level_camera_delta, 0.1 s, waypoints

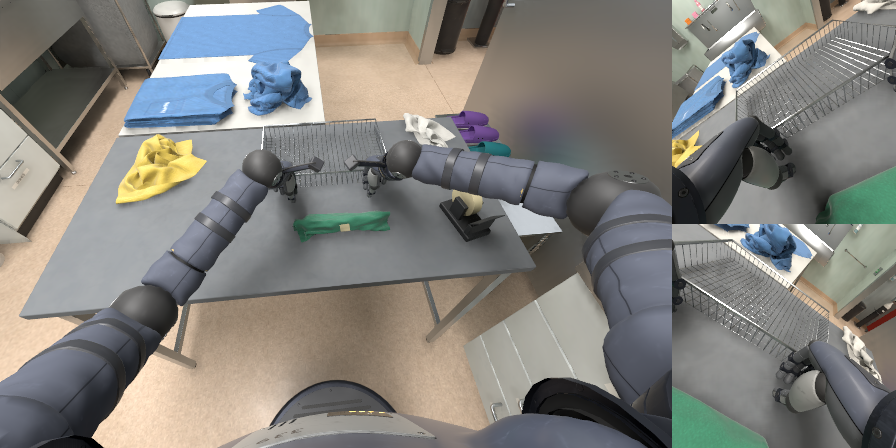R 90 570 526, -10 99 -1, -11 0 99, 12, tips 15 34 125, 21 60 126, 4 60 125, -13 61 122, -28 63 109. L -116 568 506, 10 99 1, 11 0 -99, 11, tips 15 -34 124, 21 -60 126, 4 -60 125, -13 -61 121, -27 -63 109. Base. Head -6 54. Camera 1439, 0 81 58, 100 0 0

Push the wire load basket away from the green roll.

R499500510500500500499t500500500i500500500m500500500r500501500l500500500 L500500510502501499501t500501500i500500500m500500501r500499500l500500500 B500500500 E499500
